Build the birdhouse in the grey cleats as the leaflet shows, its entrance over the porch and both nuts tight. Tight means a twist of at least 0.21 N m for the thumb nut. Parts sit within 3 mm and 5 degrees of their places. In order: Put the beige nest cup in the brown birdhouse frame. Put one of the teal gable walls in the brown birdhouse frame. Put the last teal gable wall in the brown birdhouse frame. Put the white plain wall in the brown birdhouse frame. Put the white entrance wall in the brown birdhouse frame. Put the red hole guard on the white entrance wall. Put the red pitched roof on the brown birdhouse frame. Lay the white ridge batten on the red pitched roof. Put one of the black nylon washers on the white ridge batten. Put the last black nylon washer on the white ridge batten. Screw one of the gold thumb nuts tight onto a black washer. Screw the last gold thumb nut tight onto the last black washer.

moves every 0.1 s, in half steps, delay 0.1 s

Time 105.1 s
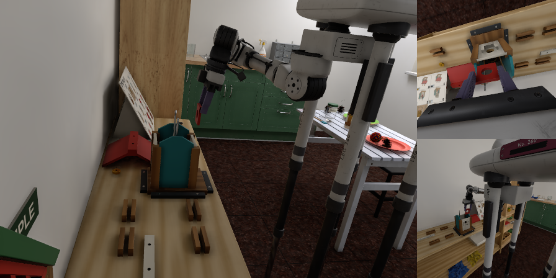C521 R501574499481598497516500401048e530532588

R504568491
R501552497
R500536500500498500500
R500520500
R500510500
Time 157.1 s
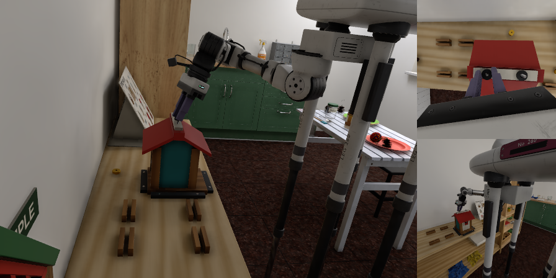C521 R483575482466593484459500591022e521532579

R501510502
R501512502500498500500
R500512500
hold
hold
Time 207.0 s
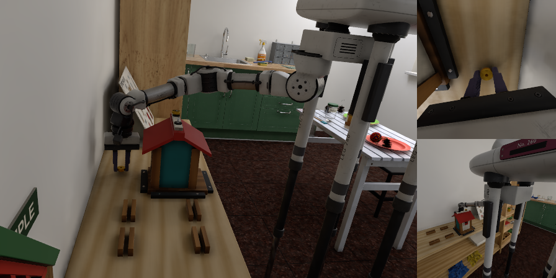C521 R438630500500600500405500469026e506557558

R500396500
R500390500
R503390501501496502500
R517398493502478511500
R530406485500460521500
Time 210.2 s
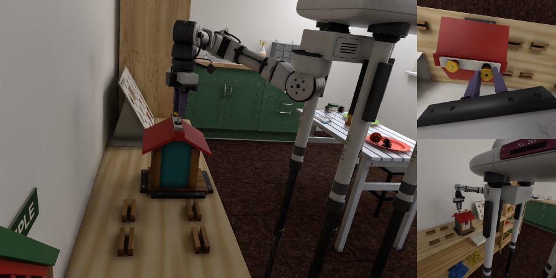C521 R484572482500600500549500413026e513524568

R500508500
R502508499
R500510500
R500510500
R500510500
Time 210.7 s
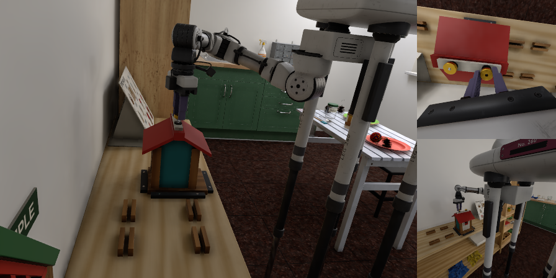C521 R484575482500600500549500413026e513526568

R500510500
hold
hold
R502502499500550500500
R502502499500598500500
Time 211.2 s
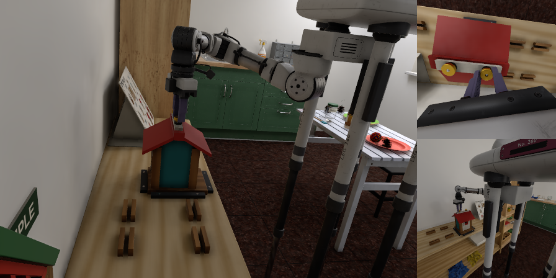C521 R484576482500600500545500411026e513526568

R502502499499616498500
R502502499499618498500
R500502500499618498500
R500502500499616498500
R500502500499618498500
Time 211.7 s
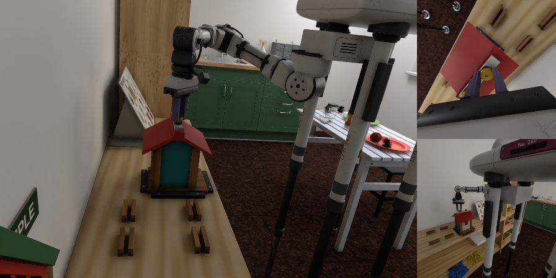C521 R484576482500600500441500419026e515518568

R500502500499618498500e501500502
R500502500499618498500
R500502500499618498500e498508501
R501502502501618497500e498506501
R501502502501616497500e501498502
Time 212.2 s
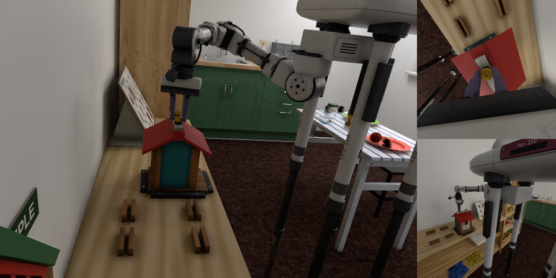C521 R484576482500600500404500528026e516516567

R501502502499618498500e500500500
R503502501499618498500e502496499
R503502501499618498500e498508501
R503502501498618497500
R503500501498616497500e498508501
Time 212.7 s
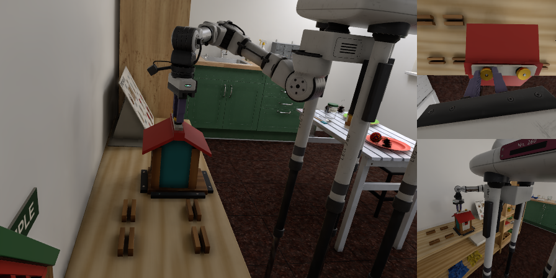C521 R483576482499600500471500596026e516515567

R503500501501616497500e497508502
R503500501499618498500e498504501
R503500501499618498500e499504503
R503500501499618498500
R504500500499614498500
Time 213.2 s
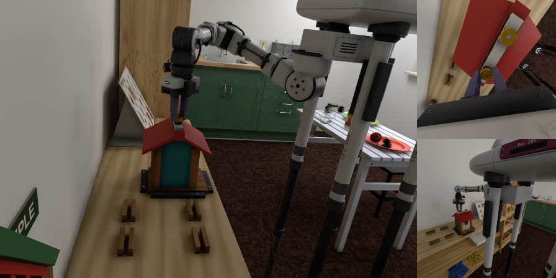C521 R483576483500600500573500569026e516515567

R504500500499598498500e503494498
R503500501499576498500e495518503
R502500499499542498500
R502500499499514498500
hold
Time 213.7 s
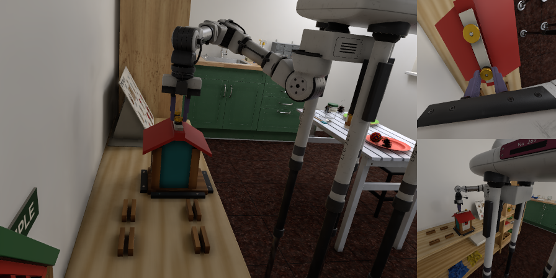C521 R484576482500600500600500507026e517514567

hold
R500500500499498498510
hold
hold
hold
hold
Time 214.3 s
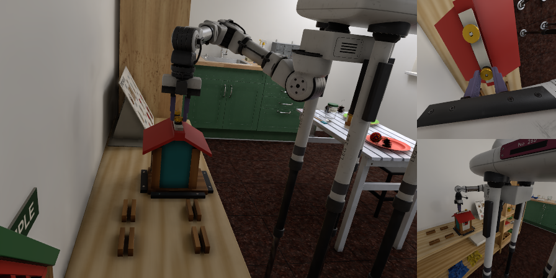C521 R484576482500600500600500508033e517514567

hold
R500500500500474500500
R500500500500426500500
R500500500501394502500
R500500500501384502500e489540504
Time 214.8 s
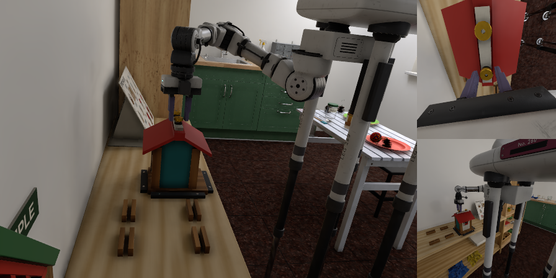C521 R484576482501600500590499543036e516516568

R500500500500382500500
R500500500500382500500
R500500500499382503500
R500500500499382503500
R500500500501382502500
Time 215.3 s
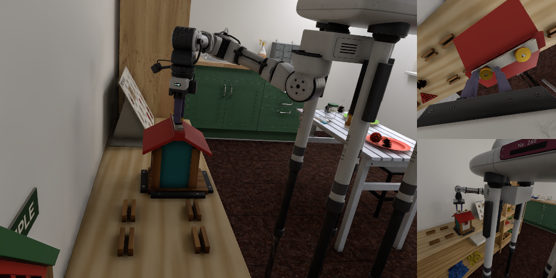C521 R484576482500600500502500600036e513526568

R500500500500382500500
R500500500500382500500e492532498
R500500500498382501500
R500500500501382502500e501496502
R498500501501382502500
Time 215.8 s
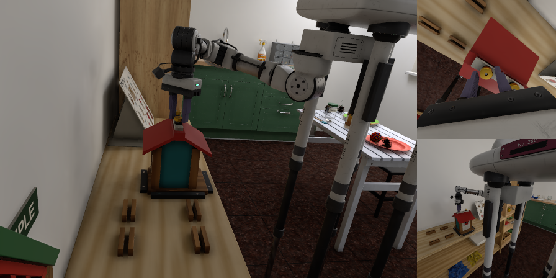C521 R484577482501600500411501546036e511533568

R500500500501382502500
R500502500500382500500e501498502
R500500500500382500500e505484504
R500498500498382501500
R500500500500382500500
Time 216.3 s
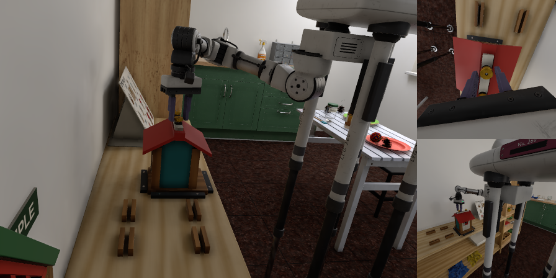C521 R484576482500600500420500440036e512531568

R500502500501382502500e502490499
R500500500501382502500
R500498500500382500500
R500500500500382500500e500500500
R498502501501382502500e505484504
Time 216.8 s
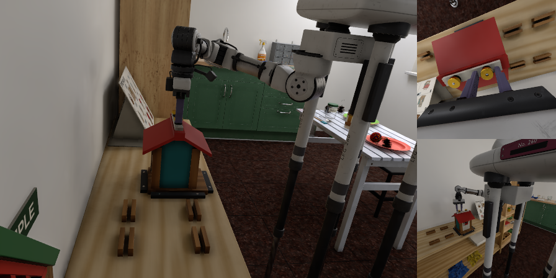C521 R484576482501600500519500402036e511533568

R500500500501392502500
R502500499500412500500
R500500500500442500500
R498500501500474500500
hold
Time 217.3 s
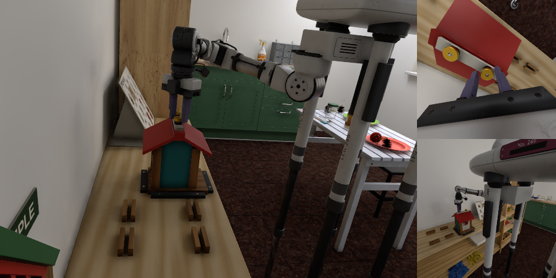C521 R484577483500600500583500444036e511534568

hold
R500500500500500500464
hold
hold
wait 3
R500500500500508500500
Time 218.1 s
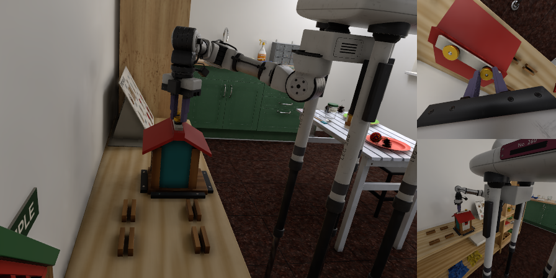C521 R484576482500600500583500445026e511534568

R500500500500550500500
R500500500500594500500
R500500500500614500500
R498500501499618498500
R499500503499618498500
